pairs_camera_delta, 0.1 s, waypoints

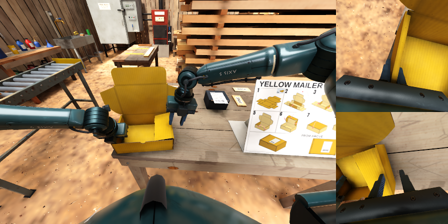R 36 44 495, -15 75 65, 99 8 13, 39. L -221 117 520, -4 46 89, 100 -5 7, 9. Base. Camera 450, 0 -75 -66

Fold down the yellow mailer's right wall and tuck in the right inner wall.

R: position x=+3 y=+6 z=+6 rotation rx=-0.7 ry=-3.4 rz=+1.9 grip=-2 | L: position x=+3 y=+1 z=+3 rotation rx=+0.4 ry=+0.3 rz=+0.2 grip=-3 | base forward=-1 left=+0 turn_left=+0.0
